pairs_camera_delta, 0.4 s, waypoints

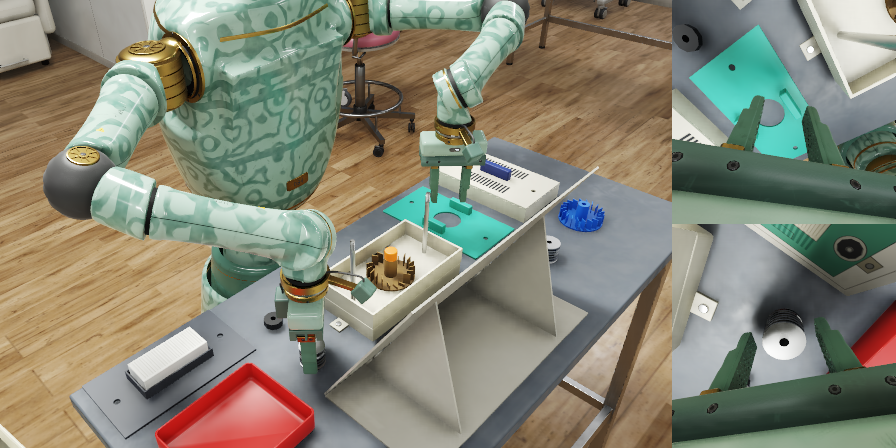R -38 189 955, 3 81 59, -1 59 -81, 62. L 207 -54 1158, 3 82 58, -100 2 3, 41. Base. Camera 1536, -3 -81 -58

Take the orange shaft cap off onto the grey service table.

R: position x=+0 y=+0 z=+0 rotation rx=+0.1 ry=+0.0 rz=-0.1 | L: position x=-50 y=+38 z=-78 rotation rx=+1.1 ry=+37.5 rz=+26.1 grip=+1 | base forward=+0 left=+0 turn_left=+0.0
